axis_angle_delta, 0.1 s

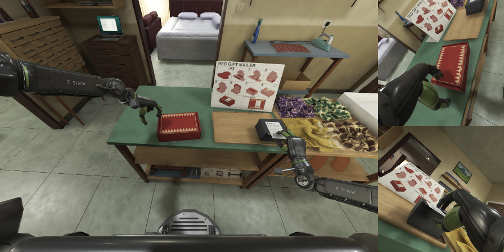R 478 -462 881, 84 -7 -53, 53 -4 84, 28, tips 15 25 125, 24 68 125, 6 69 126, -9 40 66, -21 39 60. L 533 180 963, -8 1 -100, -71 70 6, 60, tips 15 -9 124, 24 -84 125, 6 -84 126, -10 -40 66, -21 -39 60. Base. Head 0 49. Camera 101 -1 1405, 66 0 -75, 0 -100 0

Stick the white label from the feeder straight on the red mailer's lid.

right position: 0.0 0.1 0.0; rotation: 0.84 0.43 0.32 0.1; gripper: 2.5; thumb: 0.0 0.3 0.0; index: 0.0 -0.2 0.0; middle: 0.0 -0.3 0.0; ring: 0.0 0.0 0.0; little: 0.0 0.0 0.0
left position: 0.0 0.0 0.0; gripper: 6.0; thumb: 0.0 0.0 0.0; index: 0.0 0.0 0.0; middle: 0.0 0.0 0.0; ring: 0.0 0.0 0.0; little: 0.1 0.0 0.0
base: 0.0 0.0 0.0
